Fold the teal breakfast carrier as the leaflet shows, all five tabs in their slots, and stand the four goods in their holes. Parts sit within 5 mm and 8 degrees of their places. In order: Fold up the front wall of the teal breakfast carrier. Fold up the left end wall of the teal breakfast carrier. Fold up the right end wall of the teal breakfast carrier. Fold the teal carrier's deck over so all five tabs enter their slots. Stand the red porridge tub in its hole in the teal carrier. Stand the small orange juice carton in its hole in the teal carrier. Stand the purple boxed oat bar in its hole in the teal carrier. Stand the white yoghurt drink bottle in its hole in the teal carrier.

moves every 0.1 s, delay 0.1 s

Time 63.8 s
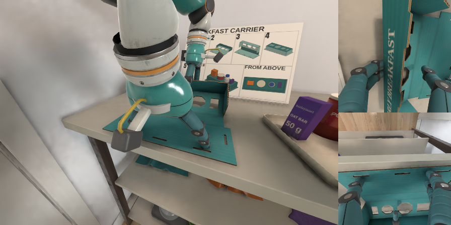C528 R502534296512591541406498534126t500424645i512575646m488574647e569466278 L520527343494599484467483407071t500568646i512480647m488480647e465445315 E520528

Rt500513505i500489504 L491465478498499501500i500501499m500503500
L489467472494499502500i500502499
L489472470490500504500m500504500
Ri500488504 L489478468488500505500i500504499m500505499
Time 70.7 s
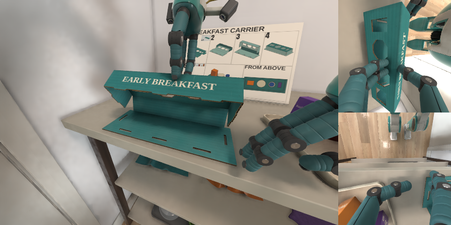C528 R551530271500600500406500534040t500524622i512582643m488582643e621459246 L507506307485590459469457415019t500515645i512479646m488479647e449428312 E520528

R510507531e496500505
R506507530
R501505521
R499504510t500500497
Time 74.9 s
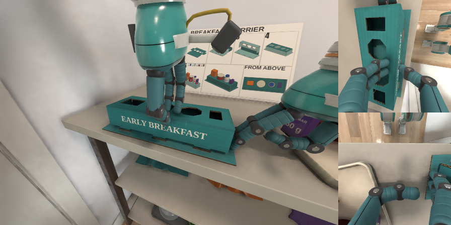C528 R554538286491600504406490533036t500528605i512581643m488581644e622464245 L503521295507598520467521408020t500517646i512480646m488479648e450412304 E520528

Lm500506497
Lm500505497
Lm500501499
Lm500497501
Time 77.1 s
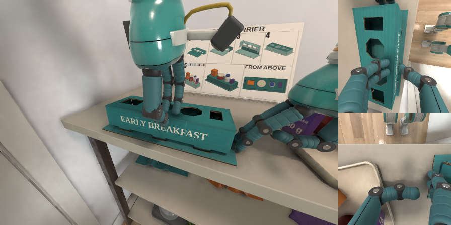C528 R556536284494600502406494533034t500528605i512580644m488579645e622463244 L502521293507598520467521408017t500516646i512481647m488482646e450411303 E520528

R505495498i500501499m500502499 Li500498502
R498502501500500500500 L500500500i500499501
hold
Li500501499
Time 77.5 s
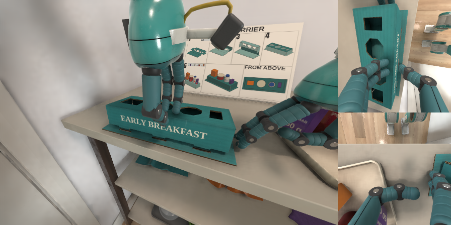C528 R557536284495600502406494533036t500528605i512581643m488582643e622462244 L502520293507598520467521408019t500516646i512479648m488481646e449411303 E520528

Li500502498
Li500503497
Li500503497
Lm500499501
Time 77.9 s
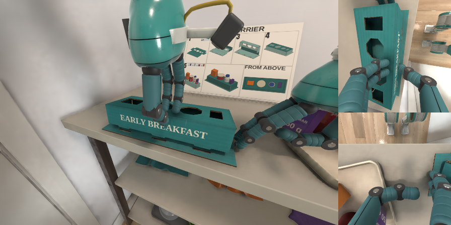C528 R557536284495600502406494533037t500528605i512582643m488582643e622462244 L502520293507598520467521408018t500516646i512481645m488481646e449411303 E520528

R499498500501500502500 L500502500i500499501m500498501
R499495500502500503500 L500503499i500498502
R501502500499500499500 L500499500m500497502
hold
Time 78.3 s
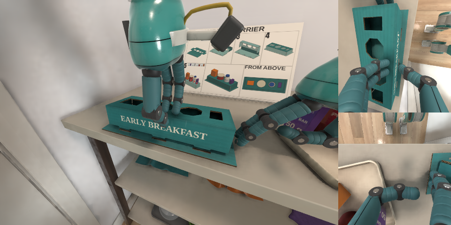C528 R557534284493600504406492533037t500528605i512582643m488582643e623462243 L502521293507598520467521408018t500516646i512481646m488480647e450411303 E520528

hold
Lm500501500
R500500500 Lm500502499
R499498500501500501500 L500502500m500503498
R498495500502500502500 L501504499m500504497
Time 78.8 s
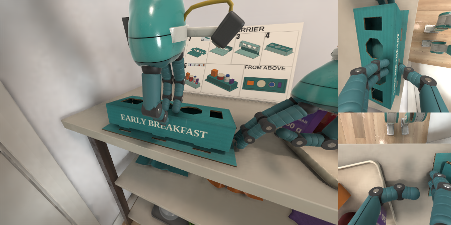C528 R557536284494600502406494534037t500528605i512582643m488582643e622462244 L502520293507598520467521408019t500516646i512480646m488480647e449411303 E520528

R500494500502500503500 L501504499m500503497
R503494499 Li500500501m500501499
R504496498 Lm500498501
L500501500i500499502m500498502
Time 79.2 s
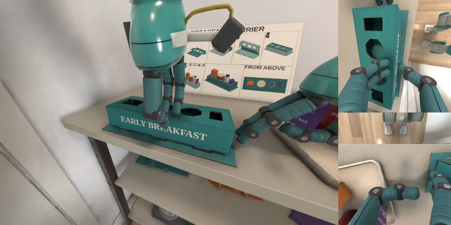C528 R557533284491600504406491533037t500528605i512582643m488582643e624461242 L502521293507598520467521408017t500516646i512481646m488483645e450412303 E520528

hold
Lm500499501
Li500498500
Li500498499
Li500497499
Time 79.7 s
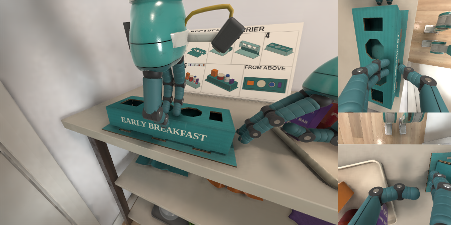C528 R558533284491600504406491533037t500528605i512582643m488582643e624461241 L502521293507598520467521408018t500516646i512481647m488481647e450412303 E520528

Li500498499
Li500499499
R500490500 Li500501500
R500472500
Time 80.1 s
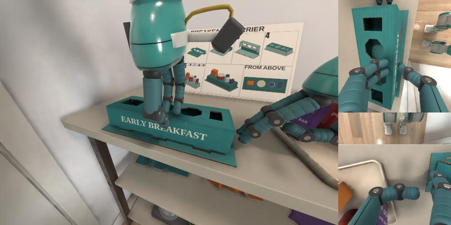C528 R558533284491600504406491533037t500528605i512582643m488582643e624461241 L502521293507598520467521408019t500516646i512479646m488480647e450412303 E520528

R498465508500500499500
R495474522499500497500
R492487534497500496500 L500501500i500501500
R490495542497500495500e472497535
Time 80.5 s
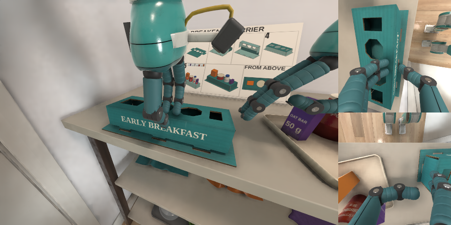C528 R557521288493600504406492533037t500528605i512582643m488582643e622455244 L502521293507598520467521408019t500516646i512480646m488480647e450412304 E520528

R491501537498500495500 Li500501501m500501500
R494504524499501496500 Li500502501
R497505512
R499503505
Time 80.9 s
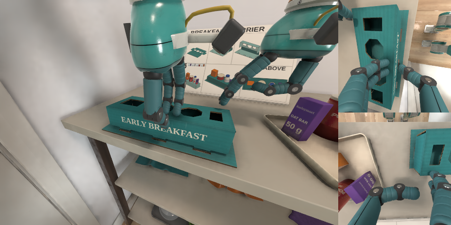C528 R553521302500600499406500534037t500528605i512582643m488582643e612455256 L502521293507598520467521408018t500516646i512481647m488481647e450412303 E520528

hold
Li500500499m500499500
hold
R500502499 Li500500498
